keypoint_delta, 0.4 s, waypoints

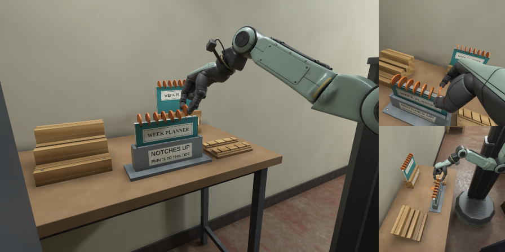R -10 119 664, -43 90 -10, -45 -12 88, 18, tips 19 30 148, 20 81 151, 9 54 76, -13 52 67. Base. Camera 1112, 0 27 96, 100 1 0

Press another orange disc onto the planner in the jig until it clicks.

R501509500491497514505500487t501511498i501489498m500499501r500500500 B500500500
